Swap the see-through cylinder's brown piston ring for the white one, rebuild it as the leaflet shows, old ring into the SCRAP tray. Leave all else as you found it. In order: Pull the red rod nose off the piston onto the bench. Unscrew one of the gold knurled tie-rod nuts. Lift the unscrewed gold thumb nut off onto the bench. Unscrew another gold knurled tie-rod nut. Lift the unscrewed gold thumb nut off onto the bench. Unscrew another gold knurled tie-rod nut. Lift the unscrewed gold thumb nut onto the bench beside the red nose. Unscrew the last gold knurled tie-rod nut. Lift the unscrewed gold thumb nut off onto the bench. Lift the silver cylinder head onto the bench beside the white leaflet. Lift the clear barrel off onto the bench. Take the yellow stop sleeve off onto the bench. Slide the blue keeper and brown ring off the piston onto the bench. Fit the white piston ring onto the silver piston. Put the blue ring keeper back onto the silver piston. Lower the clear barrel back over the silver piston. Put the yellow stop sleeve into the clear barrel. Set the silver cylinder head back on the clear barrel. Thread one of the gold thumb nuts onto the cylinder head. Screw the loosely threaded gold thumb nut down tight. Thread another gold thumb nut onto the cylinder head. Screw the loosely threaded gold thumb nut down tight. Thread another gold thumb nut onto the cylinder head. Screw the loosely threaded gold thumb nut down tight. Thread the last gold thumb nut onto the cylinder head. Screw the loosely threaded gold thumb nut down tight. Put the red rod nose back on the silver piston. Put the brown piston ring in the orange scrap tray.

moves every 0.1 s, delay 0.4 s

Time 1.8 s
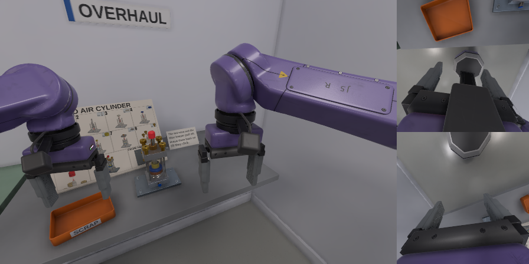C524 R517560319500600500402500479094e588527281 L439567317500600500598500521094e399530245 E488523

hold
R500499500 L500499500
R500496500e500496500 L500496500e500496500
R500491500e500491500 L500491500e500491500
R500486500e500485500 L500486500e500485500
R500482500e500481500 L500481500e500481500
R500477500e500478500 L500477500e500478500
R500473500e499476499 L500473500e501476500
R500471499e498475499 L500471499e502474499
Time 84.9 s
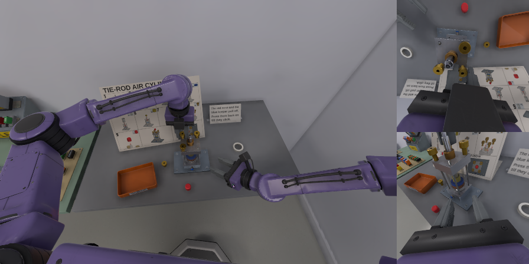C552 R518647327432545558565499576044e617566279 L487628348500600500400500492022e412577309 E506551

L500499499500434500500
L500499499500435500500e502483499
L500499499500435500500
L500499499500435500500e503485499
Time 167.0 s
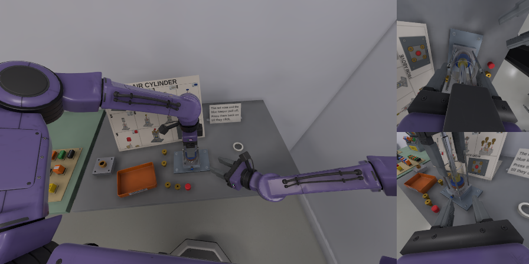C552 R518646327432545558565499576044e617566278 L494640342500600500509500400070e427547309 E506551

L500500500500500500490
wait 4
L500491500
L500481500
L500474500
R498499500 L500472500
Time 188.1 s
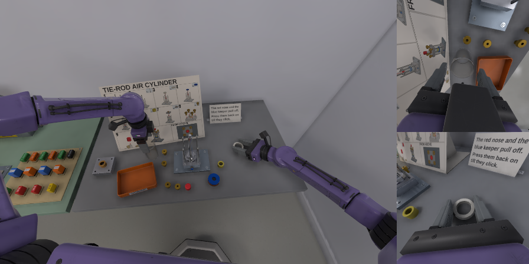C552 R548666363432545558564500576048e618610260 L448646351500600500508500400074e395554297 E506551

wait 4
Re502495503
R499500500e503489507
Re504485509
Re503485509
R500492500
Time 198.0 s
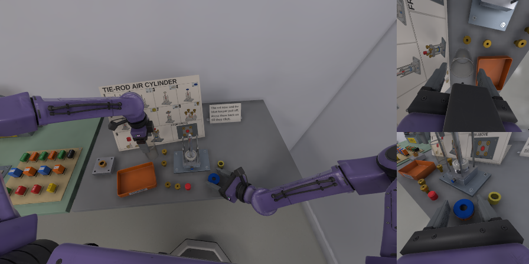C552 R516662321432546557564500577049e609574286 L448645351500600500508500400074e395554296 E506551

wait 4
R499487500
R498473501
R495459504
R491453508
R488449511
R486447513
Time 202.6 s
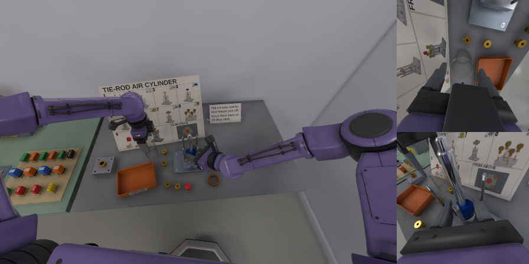C552 R492649344432546557564500577047e587565298 L448645351500600500508500400074e395554296 E506551

R500500500500500500504
hold
hold
hold
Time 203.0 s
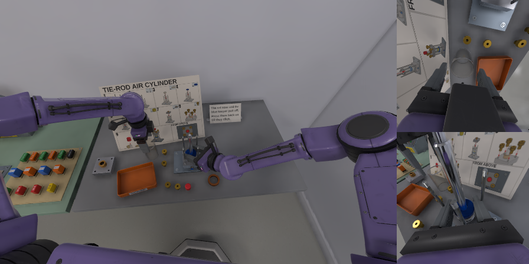C552 R492650344432546557564500577047e587565298 L448645351500600500508500400074e395554296 E506551

hold
R501496499
R502489498
R502487498
R502491499
hold
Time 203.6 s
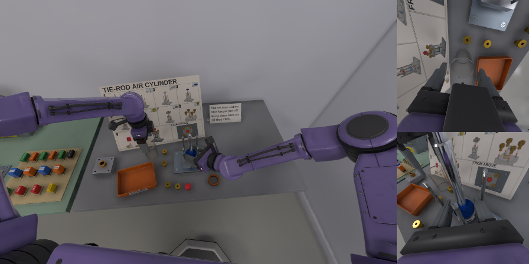C552 R492650344432546557564500577051e587565298 L448645351500600500508500400074e395554296 E506551

hold
hold
R500500500500500500471
hold
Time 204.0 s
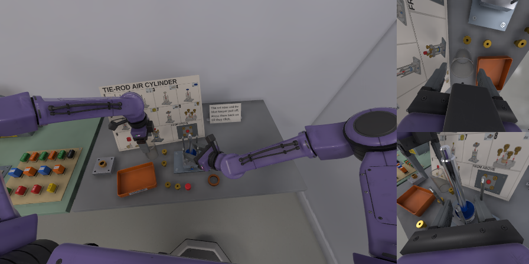C552 R493646343432546557564500577051e588562297 L448645351500600500508500400074e395554297 E506551

hold
hold
R500502500
R500506500
R500509500
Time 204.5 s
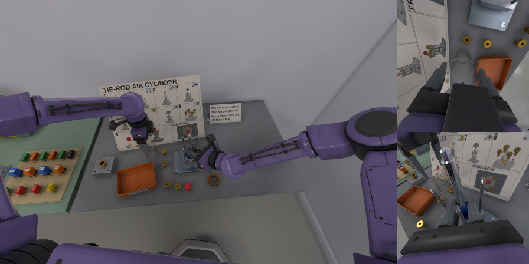C552 R493646343432546557564500577022e588562297 L448645351500600500508500400074e395554296 E506551

R500508500
R500507500
R500510499
R501511499e495504502
R501511500e495502502
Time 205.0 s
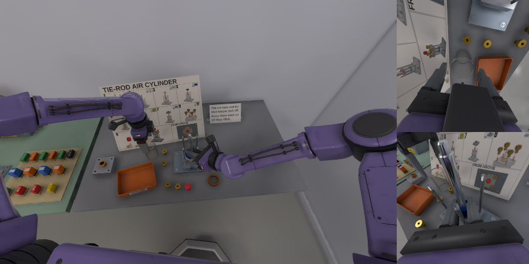C552 R493648344432546557564500577022e588564297 L448645351500600500508500400074e395554296 E506551

hold
hold
hold
R504502498
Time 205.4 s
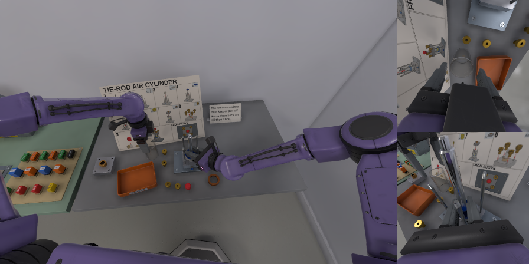C552 R492648344431544558564500577022e588566298 L448645352500600500508500400074e395555297 E506551

R508495494
R517493488
R525493480
R533497476
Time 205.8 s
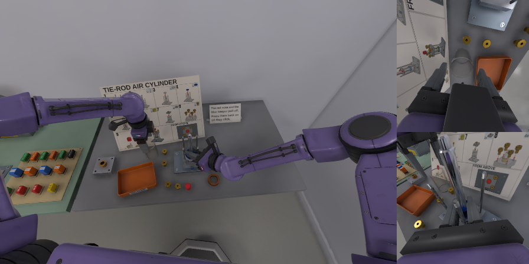C552 R492649344431543558564500577022e588566298 L448645351500600500508500400074e395555297 E506551

R537501479
R542509493e536508479
R546517505500500500500
R546522512
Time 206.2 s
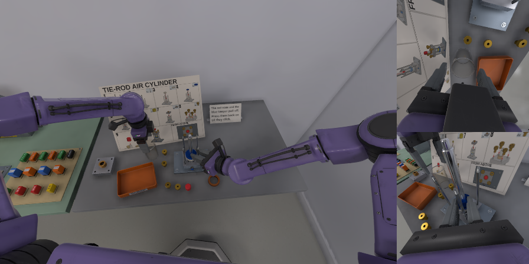C552 R498647339432546557564500577022e594562294 L448646351500600500508500400074e395554296 E506551

R541523512500500500522
R528525507
R515524503
R505516501
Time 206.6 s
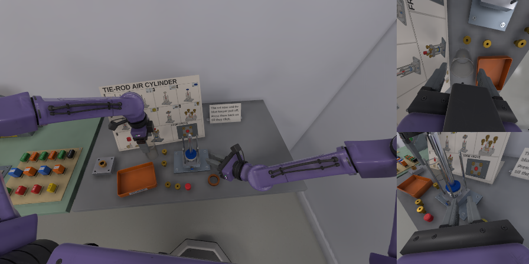C552 R515650336432546557564500576022e607564287 L448645351500600500508500400074e395554296 E506551

R501507501
hold
R500500500
hold
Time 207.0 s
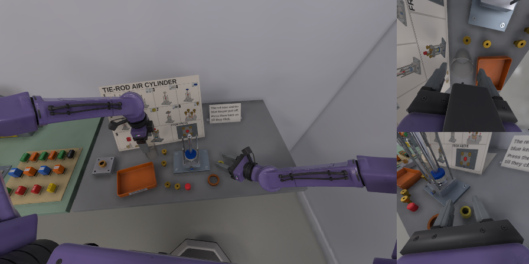C552 R525659339432546557564500577044e615573281 L448645351500600500508500400074e395554297 E506551

hold
hold
hold
hold
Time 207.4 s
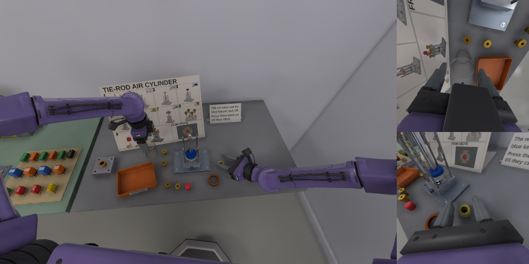C552 R525660339432546557564500577044e615575281 L448645351500600500508500400074e395554296 E506551

L500501500
L500504500
L500506500
L500507500
L500506500
L500506500
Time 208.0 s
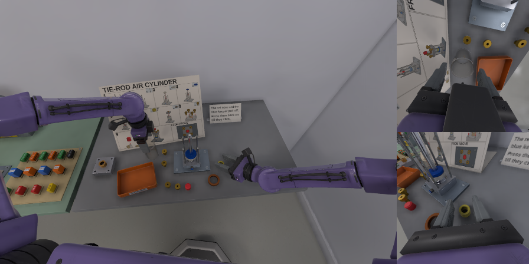C552 R525660339432546557564500577044e615575281 L448645351500600500508500400074e395554297 E506551

hold
hold
hold
L500500500500500500460
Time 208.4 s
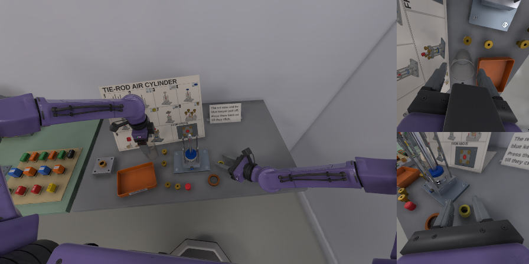C552 R525660339432546557564500577044e615575281 L448648351500600500508500400074e396555297 E506551

L500500500500500500460
L500500500500500500460
L500500500500500500490
L500500500500500500490
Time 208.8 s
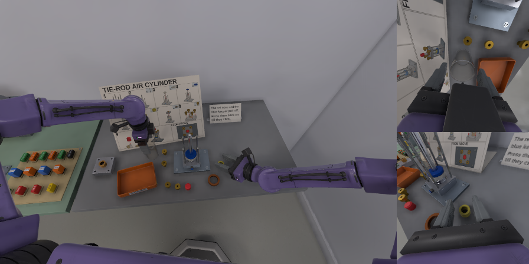C552 R525660339432546557564500577044e615575281 L448649351500600500508500400071e396556297 E506551

L500500500500500500490
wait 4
L501486499
L503471499
L512457498e500483494
L520452496e506480497
L528448495e511477499
L531447495e514475499
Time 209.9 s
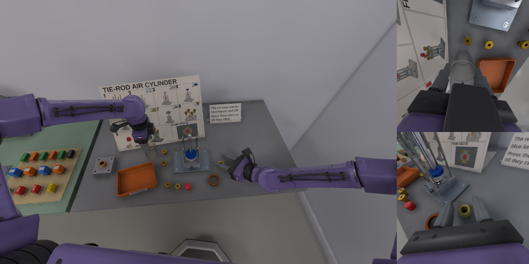C552 R525660339432546557564500577044e615575281 L448648351500600500508500400057e396555297 E506551

L532447494e517474500
L533448494e519474500
L535449493e522474500
L539453492e526476501
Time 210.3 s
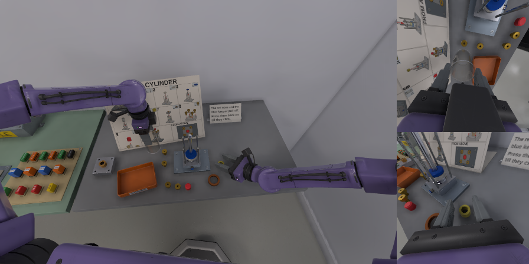C552 R525660339432546557564500577044e615575281 L454630350500600500509500400057e397548295 E506551

L545459492e531477503
L549465491e535480505
L550472491e537483506
L547479491e535487505
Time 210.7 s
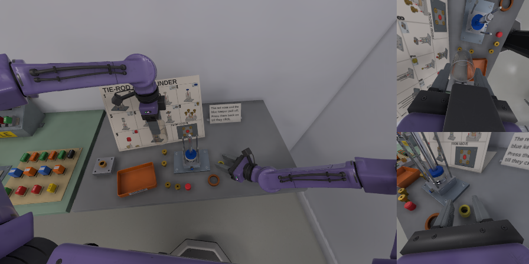C552 R525660339432546557564500577044e615575281 L466611348500600500509500400057e404538295 E506551

L534492493e526493505
L521504496e515499505
L509508498
hold
